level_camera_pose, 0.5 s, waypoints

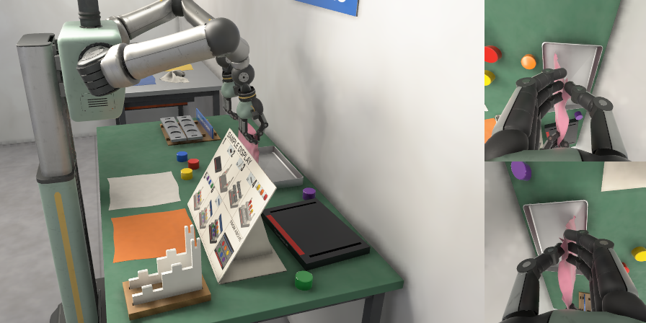R 51 607 1486, 19 98 6, -94 20 -28, 0, tips 0 -8 143, 23 7 146, 0 10 147, -23 6 145. L -8 593 1678, 21 98 6, 93 -21 29, 0, tips 0 7 143, 23 -7 145, 0 -10 146, -23 -7 146. Base. Camera 1617, 0 43 90, 100 -1 0
R513652622519598506406520472000t500500500i500500500m500500500r500500500 L498648670521598506593479529000t500500500i500500500m500500500r500500500 B500500500

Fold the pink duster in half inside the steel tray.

R519656623521598506407522472000t500502499m500498498r500500499 L504653672522597506593477529000t500499500m500502499
